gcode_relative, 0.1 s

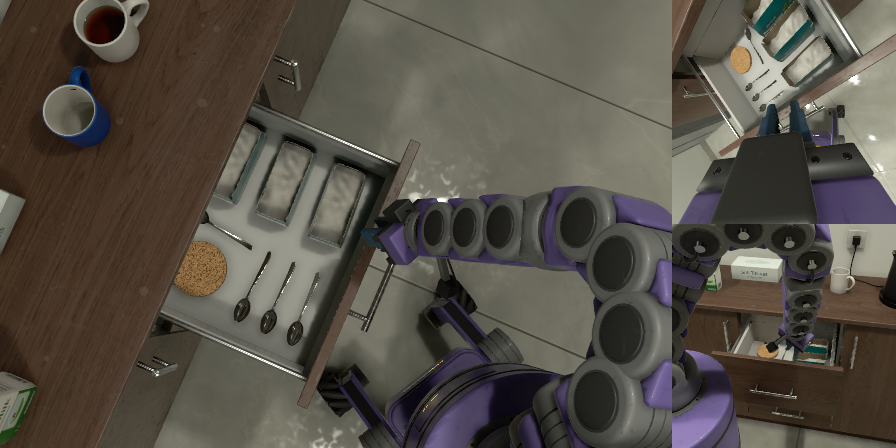R 428 -62 264, 34 32 -88, 5 -95 -32, 19. Base. Camera 377 58 1592, 7 -6 -100, -61 -79 0

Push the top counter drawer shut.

G91 G1 X-9.0 Y-17.0 Z-3.5 A2.3 B0.7 C-1.1 S19.2
